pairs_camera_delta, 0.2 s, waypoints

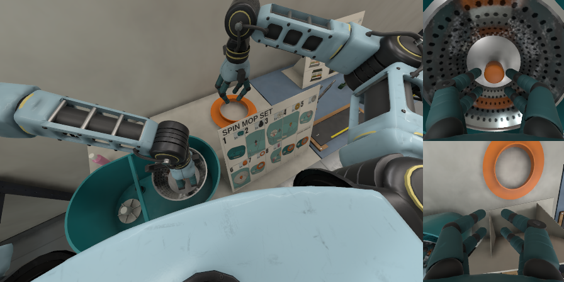R 70 -161 496, 2 47 88, 96 -26 12, 24, tips 18 -20 131, 19 20 131, -19 21 131, -19 -21 132. L -82 107 474, -1 47 88, -23 -86 46, 39, tips 18 28 131, 19 -28 131, -19 -27 131, -19 28 131. Base. Camera 612, 0 -48 -88

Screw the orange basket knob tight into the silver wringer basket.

R: position x=+0 y=+0 z=+0 grip=-1 thumb thumb_x=+0 thumb_y=+0 thumb_z=+0 index index_x=+0 index_y=+0 index_z=+0 middle middle_x=+0 middle_y=+0 middle_z=+0 ring ring_x=+0 ring_y=+0 ring_z=+0 | L: position x=-5 y=-8 z=+5 rotation rx=-0.1 ry=-16.0 rz=-30.6 grip=+1 thumb thumb_x=+0 thumb_y=+1 thumb_z=+0 index index_x=+0 index_y=+0 index_z=+0 middle middle_x=+0 middle_y=+0 middle_z=+0 ring ring_x=+0 ring_y=+0 ring_z=+0 | base forward=+0 left=+0 turn_left=+0.0
